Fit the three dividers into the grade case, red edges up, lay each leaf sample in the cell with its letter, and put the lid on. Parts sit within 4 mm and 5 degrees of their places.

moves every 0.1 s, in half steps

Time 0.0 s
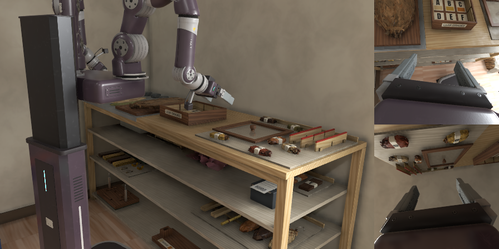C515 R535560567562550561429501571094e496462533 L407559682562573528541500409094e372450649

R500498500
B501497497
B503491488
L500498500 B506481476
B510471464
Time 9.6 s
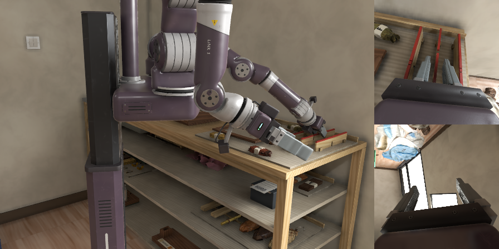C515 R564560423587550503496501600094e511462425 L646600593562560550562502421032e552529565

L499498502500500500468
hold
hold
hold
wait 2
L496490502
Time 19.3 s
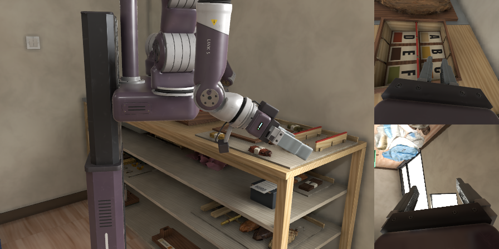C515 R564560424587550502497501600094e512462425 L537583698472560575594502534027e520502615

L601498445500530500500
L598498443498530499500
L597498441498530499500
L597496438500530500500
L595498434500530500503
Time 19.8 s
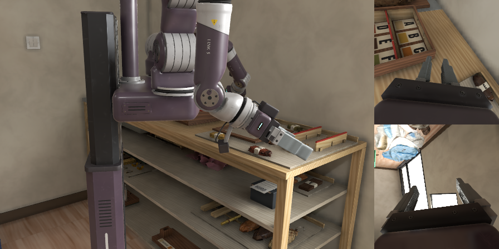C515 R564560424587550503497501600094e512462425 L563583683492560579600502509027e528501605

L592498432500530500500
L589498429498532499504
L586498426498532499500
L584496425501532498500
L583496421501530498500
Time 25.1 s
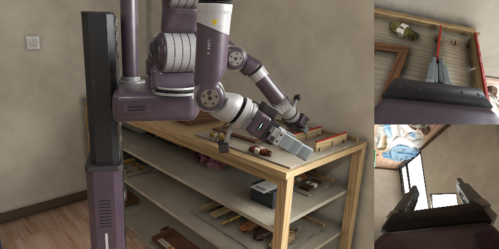C515 R564560423587550503496501600094e511462425 L633600602562561549562501421005e545519570

L497480503
L497462503
L497446500
L497430503
L496420507
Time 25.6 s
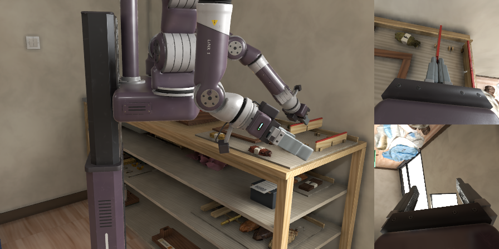C515 R564560423587550503496501600094e511462425 L633588602563561549561501421005e544510570

L490420520499498502500
L482428535497500503500
L475442555495500506500
L468456573493500508500
L460468588493500508500
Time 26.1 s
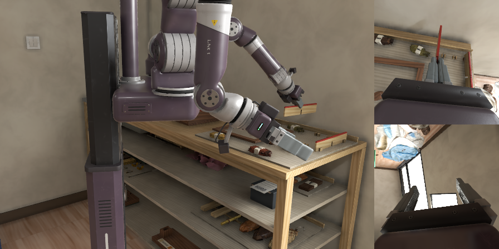C515 R564560423587550503496501600094e511462425 L627573614560565546561500421005e540493576

L454478595492500509500
L448484598494500510500
L444486597495500509500
L439488593493502508500
L436488591493502508500
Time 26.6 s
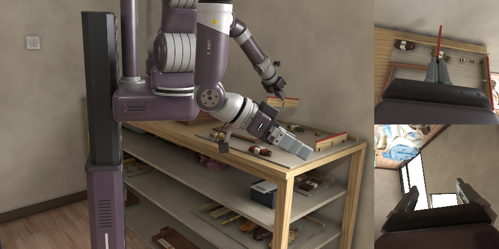C515 R564560424587550503496501600094e511462425 L614569639556572541560500420005e534484591

L432490589496500507500
L429492587498500506500
L425494583498502506500
L422492580
L419494578497502503500
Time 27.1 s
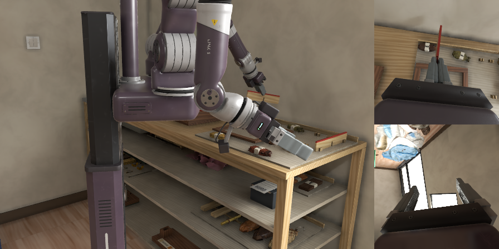C515 R564560424587550503496501600094e511462425 L595568660553575538559500419005e525478604

L416496575
L414498571
L411498568502500501500
L408502563503502500500
L406502561503502497500
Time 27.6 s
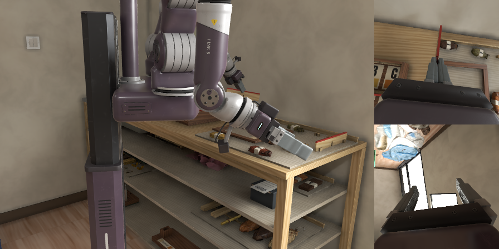C515 R564560424587550503496501600094e511462425 L572568678554575537557500418005e512479613

L405504557503500497500
L404504554504500495500
L401508549504500495500
L399508545505500494500
L399510539507498492500
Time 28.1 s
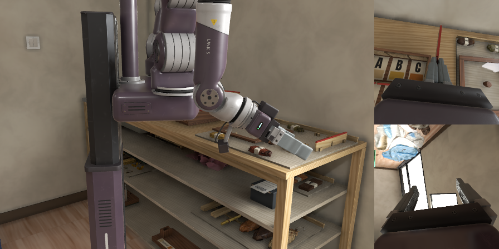C515 R564560424587550503496501600094e511462425 L547570691558571540557500418005e497483618

L399512536506498490500
L397514532506498490500
L399514531508498491500
L407520525508498491500
L422524519507498492500
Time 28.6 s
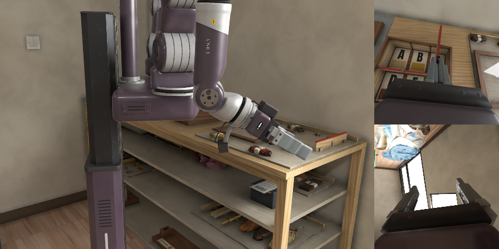C515 R564560424587550503496501600094e511462425 L522574699564563545558500418005e483491621

L441530512505498494500
L461530508504498495500
L479526503
L492522501
L498514499
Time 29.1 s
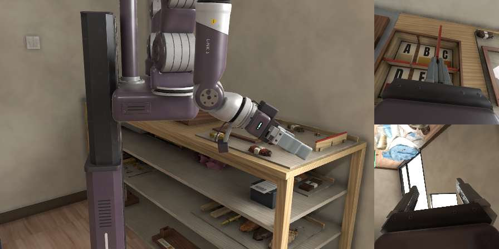C515 R564560424587550503496501600094e511462425 L514581700565560547558500419005e477498623

L500508500
hold
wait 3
L500498497
L501498496
L504498495
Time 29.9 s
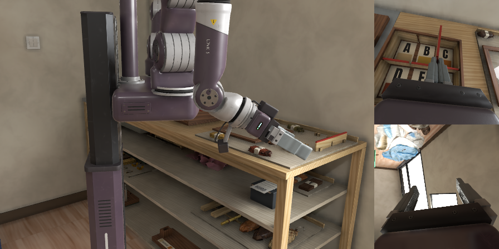C515 R564560424587550503496501600094e511462425 L515582700565560547559500419005e477499623

L503498497
hold
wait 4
L501502498
L503506500
L503508500
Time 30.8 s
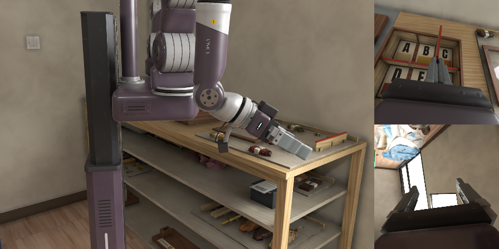C515 R564560424587550503496501600094e511462425 L515582700565560547558500419005e478500623

L503510500
L503510497498500499500
L501510498
L501510498
L500510500
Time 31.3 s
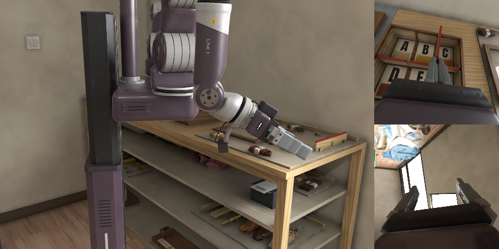C515 R564560424587550503496501600094e511462425 L516585700565560546558499419005e478502624

L500510500
L498510499
L500510497
L501510498
L501510498
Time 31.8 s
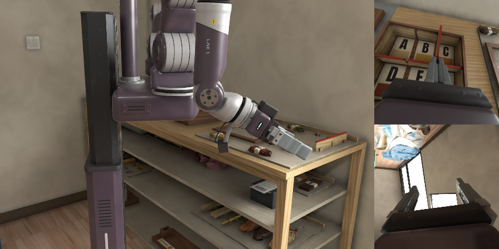C515 R564560424587550503496501600094e511462425 L516588700565560546558499419005e478505624

L500510500
L498510499
L498510499
L500510497
L501510498
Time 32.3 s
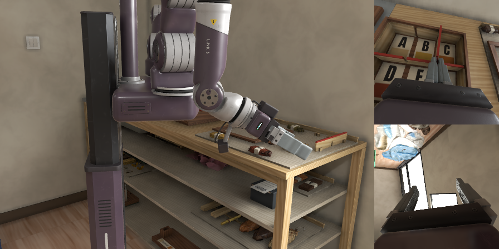C515 R564560424587550503496501600094e511462425 L515591700565560546558499419005e478507625

L501512498
L501512498
L498510499
L498508499
L500510497
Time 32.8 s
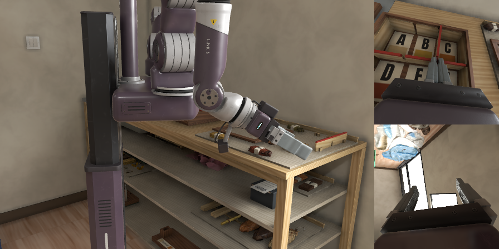C515 R564560424587550503496501600094e511462425 L515595700565560546558499419005e478510625

L501510498
L501510498
L500510500
L500510500
L500510497
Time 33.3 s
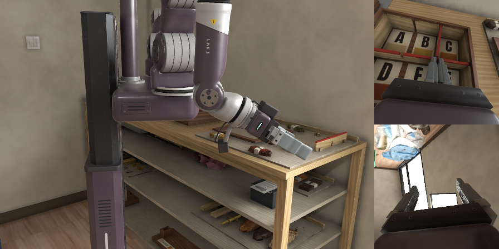C515 R564560424587550503496501600094e511462425 L516598700565560546558499419005e478513626

hold
hold
L500500500500500500500
hold
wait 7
L500498500500500500515
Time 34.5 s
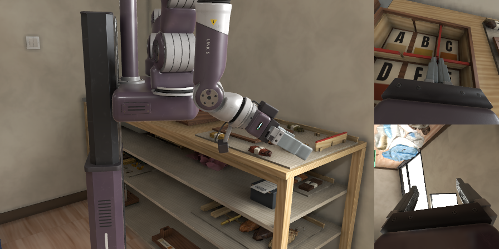C515 R564560424587550503496501600094e511462425 L516598700565560547558500419005e478513626

hold
L500498500
hold
L501496498
L500490497
L501482496
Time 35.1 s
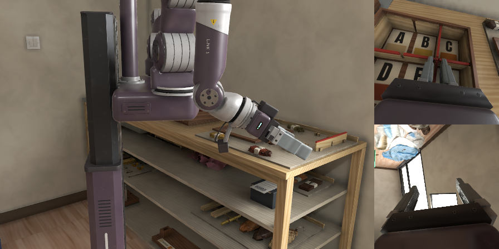C515 R564560424587550503496501600094e511462425 L516597700565560547559500419020e478512626

L504466495499500502500
L512452492
L527446481497504503500
L545452470496508505500
L565464459495510509500
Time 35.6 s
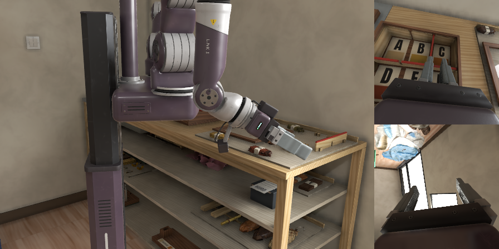C515 R564560424587550502497501600094e511462425 L521587696565562544557500418020e481501623

L582478449494512510503
L593490443492514512500
L598498440492516512500
L598500437492516512500
L598500437492516512503
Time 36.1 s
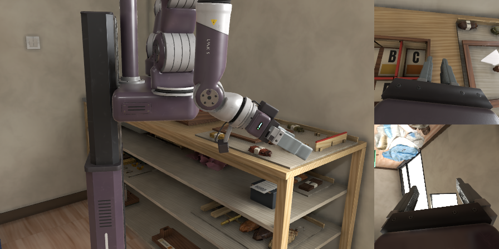C515 R564560424587550502497501600094e512462425 L544584682562571533547500412023e494493618

L598498437495514512500
L596498436495514512500
L595498434495512512500
L593498433495512509503
L592498432496510507500
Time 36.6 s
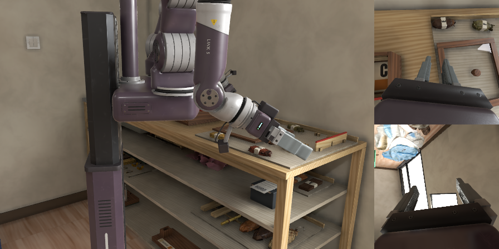C515 R564560424587550503496501600094e511462425 L569584666557579523536500407029e510488614

L590498430496508507500
L589498429498506506500
L587498428497504503500
L586496424
L584494422501502498503
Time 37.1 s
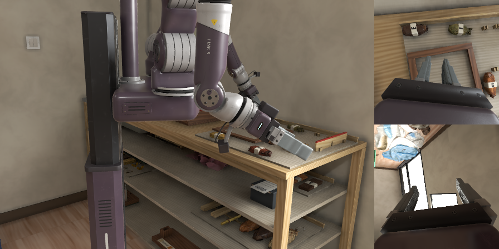C515 R564560424587550503496501600094e511462425 L593584647554582518532500405029e526486607

L580496421500500497500
L580496421501496496500
L577494418501494493500
L577492416502492491500
L572494415504490490500
